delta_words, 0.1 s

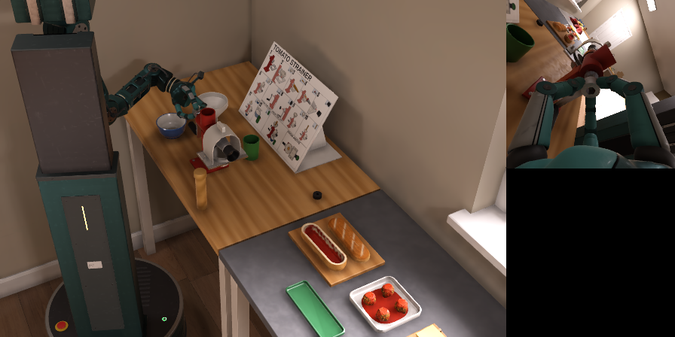R -191 1306 1910, 47 4 -88, -80 -41 -44, 20, tips 0 -18 152, 16 9 151, -16 9 151. Base. Camera 2335, 0 63 78, 100 0 0

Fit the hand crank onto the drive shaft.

R right 2 near 4 tipaway 0 close 16t500517491i480487488m521487486 B500500500
